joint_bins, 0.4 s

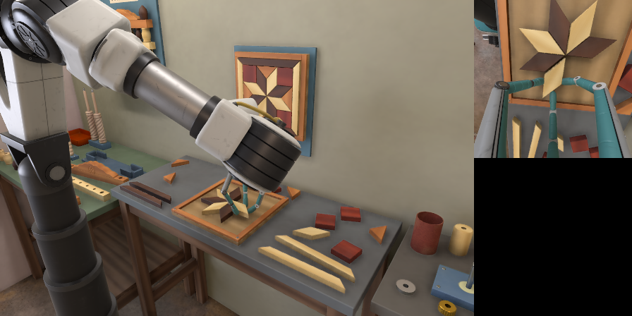R joints 26 58 -55 124 52 -87 80, 406 -272 35, -1 0 -100, 92 -40 -1, 33, tips 0 -27 199, 22 14 199, -13 8 197. Torso joints 495. Base. Camera -253 -787 563, 71 58 -40, 62 -78 -4

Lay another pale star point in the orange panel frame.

127 126 127 126 126 129 128 26 128 128 128 127 129 128 128 128 128 128 128 128 128
